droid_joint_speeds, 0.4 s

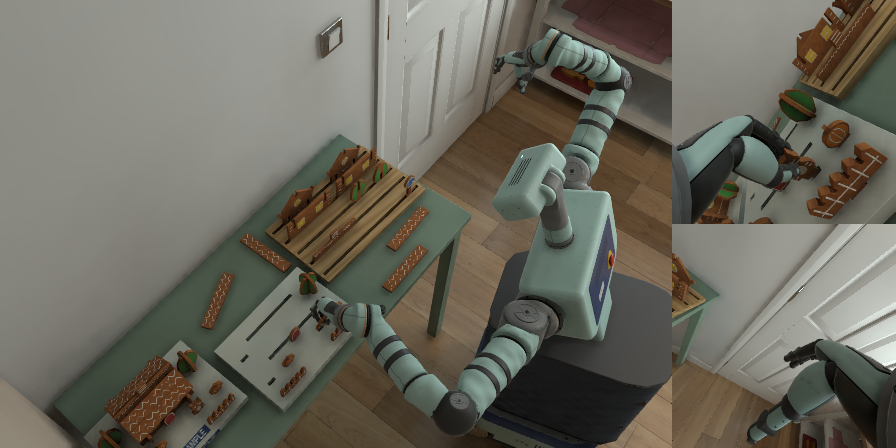R joints 111 122 -36 118 157 -141 111, 379 -411 295, 0 0 -100, 87 -50 0, 81, tips 13 -10 103, 18 89 104, 3 90 105. L joints 109 104 -86 115 85 -44 40, 610 345 78, 26 7 -96, -92 33 -22, 4, tips 12 -29 104, 18 -46 105, 3 -46 105. Torso joints 80. Base. Camera 223 1004 1647, 25 -50 -83, -92 -40 -4

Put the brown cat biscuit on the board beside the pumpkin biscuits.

[0.00, 0.00, 0.00, 0.00, 0.00, 0.00, 0.00, 0.00, 0.000, 0.000, 0.000, 0.000, 0.000, 0.000, 0.000, 0.000, 0.000, -0.01, -0.01, 0.00, 0.00, 0.03, -0.01, 0.00, 1.00, 0.000, 0.000, 0.000, 0.000, 0.000, 0.000, 0.000, 0.000, 0.000, 0.000, 0.000, 0.000, 0.000]
